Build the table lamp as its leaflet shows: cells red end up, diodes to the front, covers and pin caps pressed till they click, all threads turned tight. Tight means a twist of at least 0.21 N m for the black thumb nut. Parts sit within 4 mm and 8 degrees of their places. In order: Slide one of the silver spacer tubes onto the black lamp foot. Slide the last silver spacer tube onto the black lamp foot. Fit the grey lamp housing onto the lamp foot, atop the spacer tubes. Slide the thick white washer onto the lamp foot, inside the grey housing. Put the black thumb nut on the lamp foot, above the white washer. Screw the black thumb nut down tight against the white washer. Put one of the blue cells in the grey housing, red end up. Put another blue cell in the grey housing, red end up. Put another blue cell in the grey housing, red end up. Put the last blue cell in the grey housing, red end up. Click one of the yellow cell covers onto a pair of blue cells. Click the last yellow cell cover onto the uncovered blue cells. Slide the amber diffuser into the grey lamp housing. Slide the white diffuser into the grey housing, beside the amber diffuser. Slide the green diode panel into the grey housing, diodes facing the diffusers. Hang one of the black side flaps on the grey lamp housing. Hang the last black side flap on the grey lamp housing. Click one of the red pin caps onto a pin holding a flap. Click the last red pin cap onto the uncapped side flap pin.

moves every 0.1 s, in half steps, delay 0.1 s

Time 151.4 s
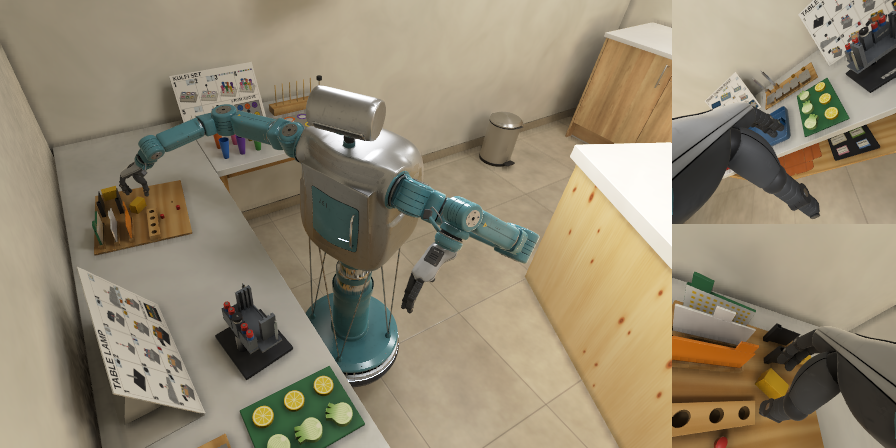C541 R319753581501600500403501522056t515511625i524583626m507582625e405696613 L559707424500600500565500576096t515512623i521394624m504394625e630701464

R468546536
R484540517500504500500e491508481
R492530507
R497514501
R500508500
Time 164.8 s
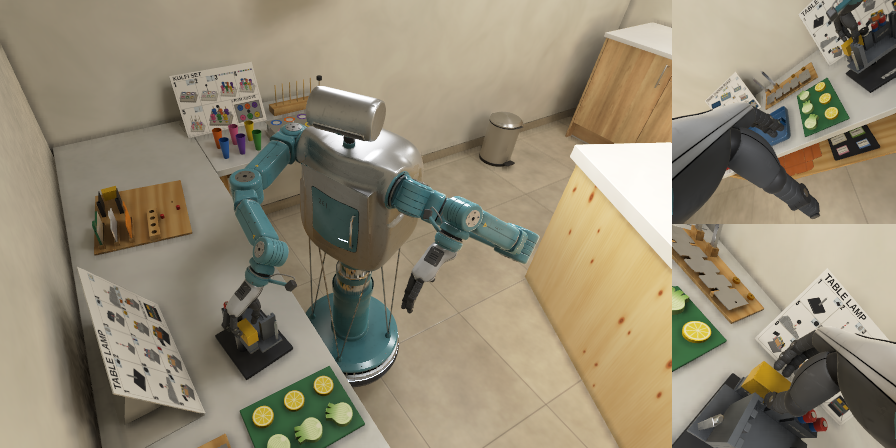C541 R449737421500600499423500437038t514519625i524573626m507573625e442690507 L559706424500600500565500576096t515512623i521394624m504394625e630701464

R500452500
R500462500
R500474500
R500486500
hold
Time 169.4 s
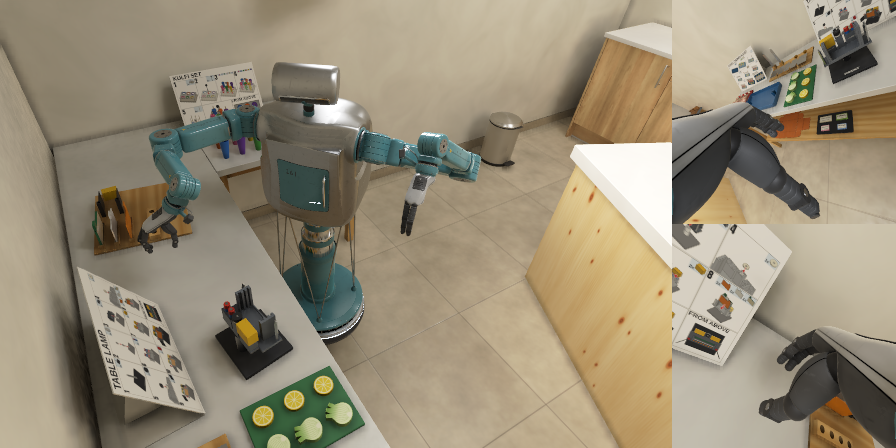C541 R369737494500600499402500481056t515511625i524582626m507582625e363692569 L562706494500600500535500594096t515512623i521394624m504394625e615701555

R388514574500536500500e463506567
R392514579502534501500e468506567
R395514582502534501500e473504571
R397514588500534500500e477502566
R400514591500534500500
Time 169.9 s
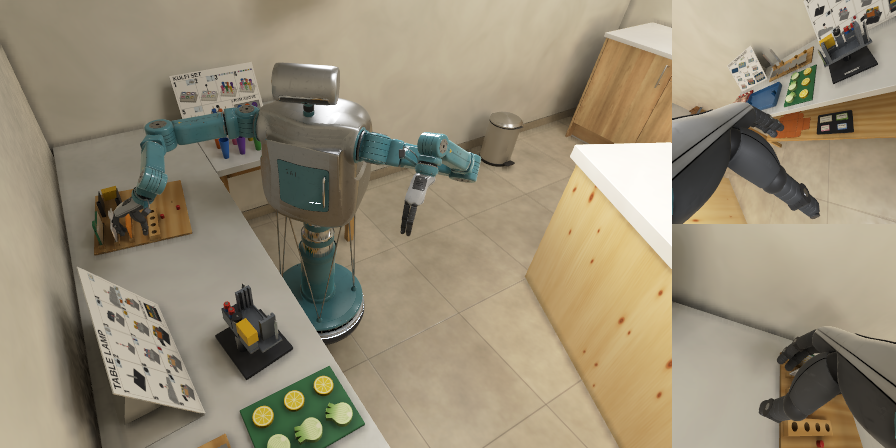C541 R340741515500600500401500513056t515511625i524582626m507582625e355693587 L562706494500600500535500594096t515512623i521394624m504394625e615701555

R405514593500534500500
R410514598500534500500
R414514604502534501500
R419514606502534501500
R424514611502532501500
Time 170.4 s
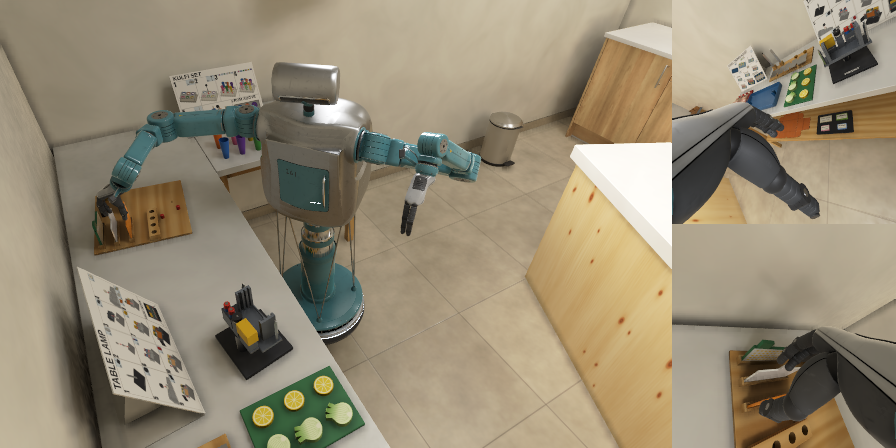C541 R316745542500600500410500543056t515511625i524582626m507582625e352694605 L562707494500600500535500594096t515512623i521394624m504394625e615701555

R428512612500532500500
R430512616500532500500
R430512616500532500500
R431514614500532500500
R431516614501532503500
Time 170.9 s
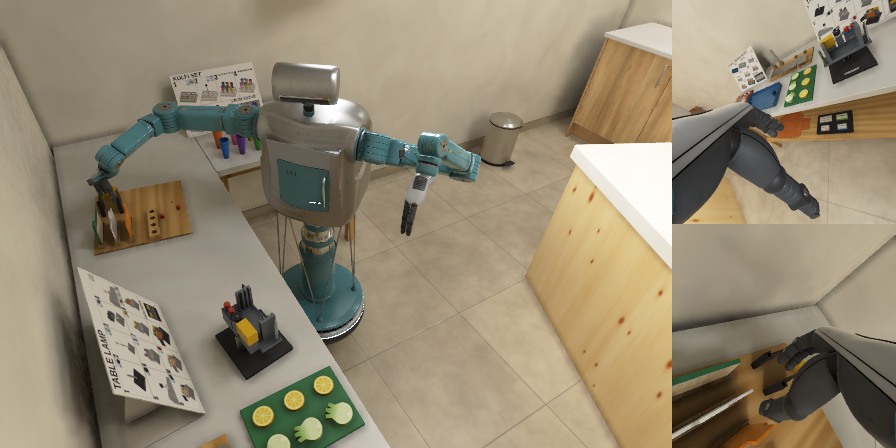C541 R295748575501600499428501570056t515511625i524582626m507582625e353694619 L562707494500600500535500594096t515512623i521394624m504394625e615701555

R432520612501532503500
R439526602500528500500
R447534588500524500500
R459542567501518503500
R472546547501514503500
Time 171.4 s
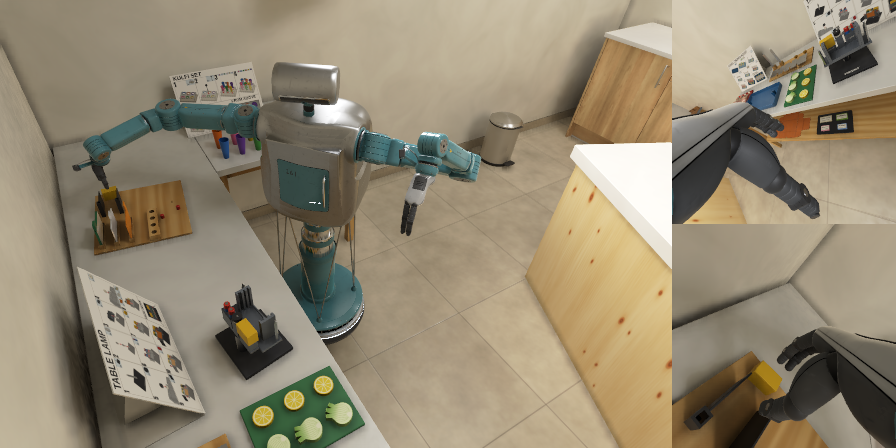C541 R281755599501600499446501584056t515511625i524582626m507582625e353695620 L562707494500600500535500594096t515512623i521394624m504394625e615701555

R485540524
R493528510
R499516502500500500500
hold
hold
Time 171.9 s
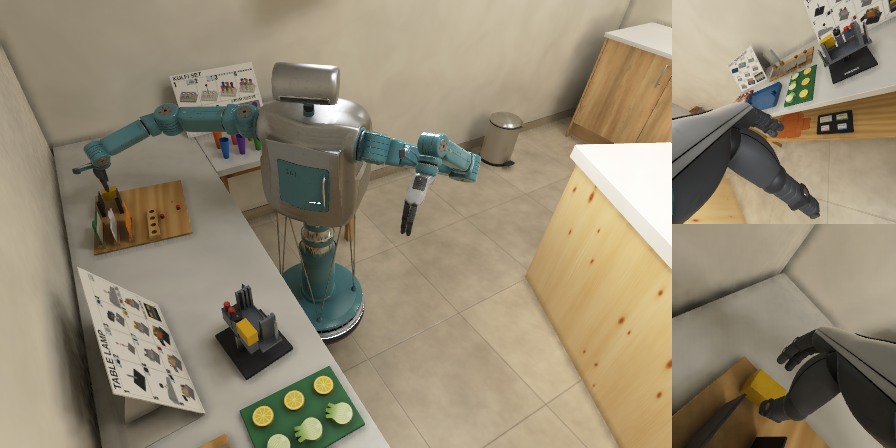C541 R278763604500600500450500587056t515511625i524582626m507582625e353697618 L562707494500600500535500594096t515512623i521394624m504394625e615701555

hold
R497508501t500507500i500495500m500495500
R497518501502502501500
R498526499i499495500m500495500
R499528497t500505500i500494500m500495500
R500526500t500504500i500494500m500495500
